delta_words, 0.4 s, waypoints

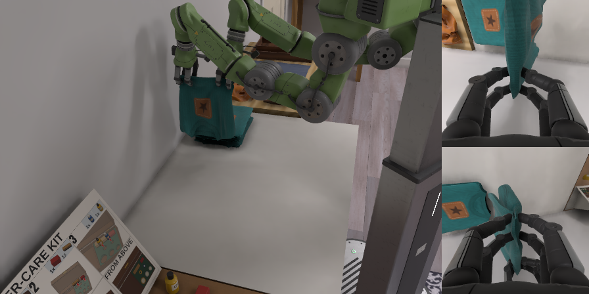R -18 618 1265, -27 92 -27, -26 -34 -90, 4, tips 18 -10 144, 18 10 144, -18 11 144, -18 -7 143. L -152 617 1308, -10 95 28, -31 24 -92, 3, tips 18 10 143, 18 -9 144, -18 -10 144, -18 10 143. Base. Camera 916, -3 57 82, 100 5 0

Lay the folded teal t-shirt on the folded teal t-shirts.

R down 4 tipaway 0 close 4t500527483i500460470m500460471r500537473 L down 3 close 3t500473483i500539472m500540471r500461472 B500500500
